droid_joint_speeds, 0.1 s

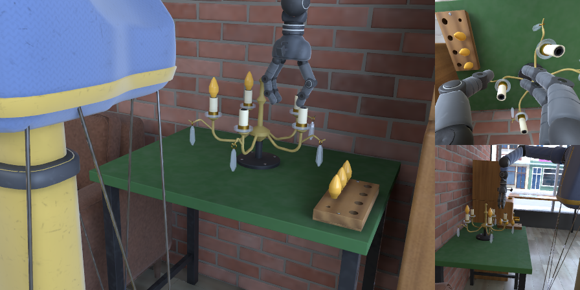R joints 106 45 -121 126 -68 -1 80, 600 -239 259, -1 0 -100, 6 100 0, 55, tips 0 -39 176, 15 38 178, -15 39 178. Torso joints 837. Base. Camera -544 -728 520, 80 51 -32, 54 -84 2

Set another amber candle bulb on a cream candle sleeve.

[-0.03, 0.36, -0.22, -0.06, 0.12, -0.14, -0.90, 0.63, 0.000, 0.000, 0.000, 0.000, 0.000, 0.000, 0.000, 0.000, 0.000, -0.003, 0.000, 0.000, 0.00]
